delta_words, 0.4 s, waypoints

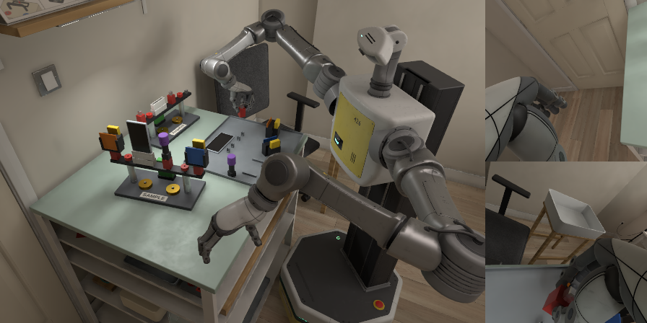R -2 740 1341, 0 100 -1, 92 0 40, 21, tips 16 32 134, 26 69 135, 7 69 136, -11 47 60. L -25 639 519, 0 100 0, 97 0 25, 104, tips 9 10 133, 25 -112 135, 6 -113 135, -11 -113 131. Base. Camera 872, 0 61 79, 100 0 0

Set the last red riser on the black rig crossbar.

R left 66 up 24 away 44 tipaway 1 ccw 32 close 15t501522493i498489496m499488495r500499500 L right 0 B500500500
